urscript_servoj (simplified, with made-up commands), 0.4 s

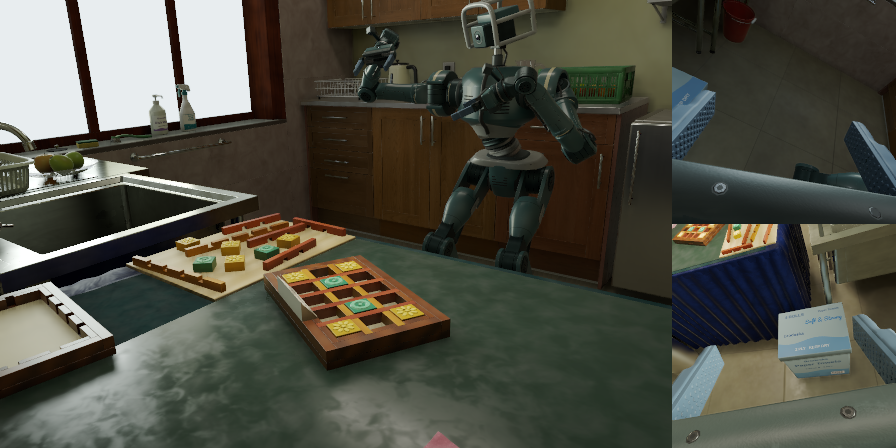R joints 90 84 -37 128 -91 83 43, 401 -317 351, 84 16 -51, 12 -99 -11, 110. L joints 55 29 -23 100 -79 85 -20, 474 70 223, 4 -91 -42, -97 -13 19, 110. Torso joints 247. Base. Camera 2030 792 391, -75 -60 -30, -61 79 -4
right: servoj([1.5755, 1.4594, -0.6475, 2.2342, -1.5824, 1.4466, 0.7505])
right: rq_move(0)
left: servoj([0.9599, 0.5133, -0.3934, 1.7471, -1.3751, 1.4779, -0.3475])
left: rq_move(0)
set_torso([0.247])
set_base([0.000, 0.000, 0.0000])

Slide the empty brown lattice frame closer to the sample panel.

right: servoj([1.5744, 1.4595, -0.6484, 2.2330, -1.5830, 1.4460, 0.7495])
left: servoj([0.9599, 0.5127, -0.3939, 1.7461, -1.3758, 1.4773, -0.3478])
set_base([0.036, 0.065, -0.1358])
